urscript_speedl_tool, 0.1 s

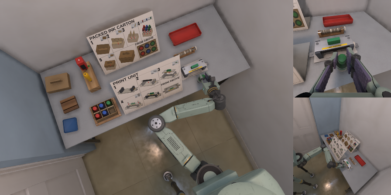R 366 1196 411, -13 59 80, 99 0 16, 23. Base. Camera 1295, 0 97 22, 100 0 0

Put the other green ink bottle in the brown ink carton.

speedl(in_tool([0.052, 0.000, -0.038, 0.00, 0.00, 0.00]), a=5)
rq_move(255)
set_base([0.000, 0.000, 0.00])
